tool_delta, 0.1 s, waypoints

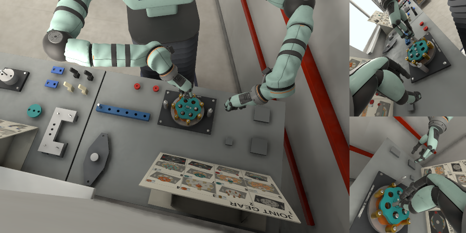R 13 812 407, 3 100 -2, 83 -3 -56, 1, tips 13 32 104, 20 44 105, 5 49 105. L 193 805 341, 0 100 0, 99 0 14, 22, tips 13 -15 104, 13 -63 105, 5 -37 63. Base. Camera 924, -3 93 36, 100 3 0

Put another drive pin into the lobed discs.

R502502513499500497499t501506498i499498499m500497498 L500499500500500500499t500499500i500501500m500500500 B499500500
